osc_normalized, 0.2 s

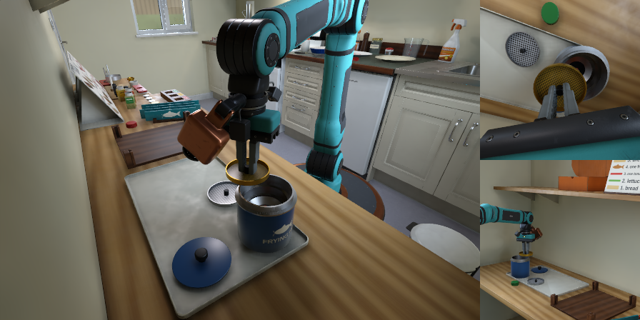R 699 -42 172, 0 -1 -100, -8 100 -1, 13. Camera 1075 169 440, -74 -45 -51, -51 86 -2

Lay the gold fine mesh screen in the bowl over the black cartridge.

[0.003, 0.152, -0.045, 0.000, 0.000, 0.000, 1.00]
